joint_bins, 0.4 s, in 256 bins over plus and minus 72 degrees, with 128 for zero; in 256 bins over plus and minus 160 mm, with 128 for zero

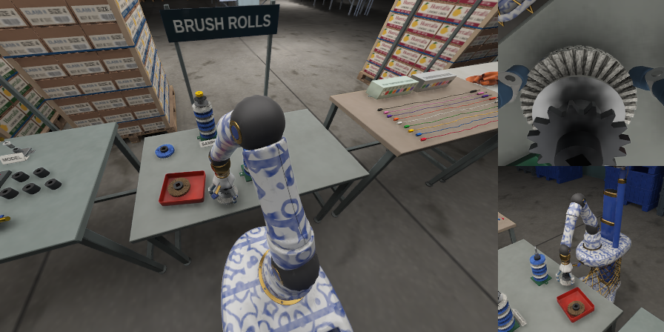R joints -13 28 5 120 -4 32 -7, 438 113 39, 0 0 -100, 89 45 0, 99, tips 0 -60 147, 49 27 147, -50 28 147. Torso joints 424. Base. Head -17 50. Camera 14 129 724, 61 -19 -77, -29 -96 0

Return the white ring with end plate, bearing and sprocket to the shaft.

130 109 130 121 131 153 125 151 128 128 128 128 128 128 128 128 128 128 128 128 128 128 128
